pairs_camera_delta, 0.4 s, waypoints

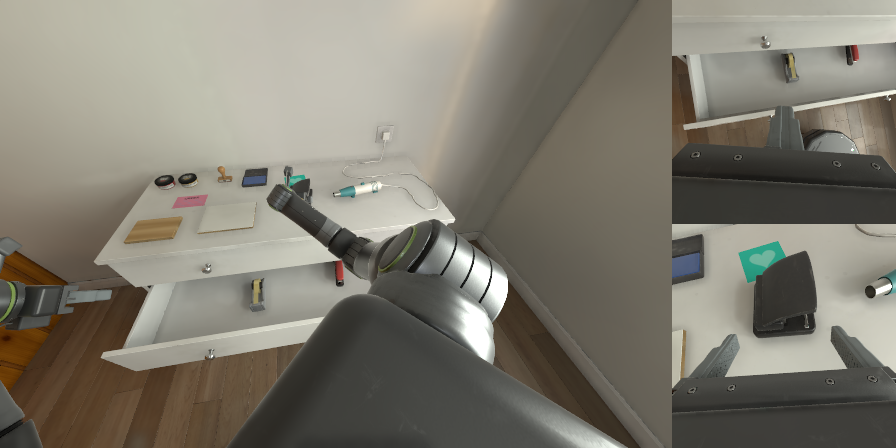R -157 -94 859, 1 -9 100, 100 1 -1, 110. L -497 151 475, 20 22 96, 98 -6 -19, 0. Camera 963, 0 -70 -71

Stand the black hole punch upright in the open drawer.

R: position x=+0 y=+0 z=+0 rotation rx=+0.0 ry=-0.1 rz=+0.0 | L: position x=+54 y=-71 z=+16 rotation rx=+16.6 ry=+13.7 rz=+17.4
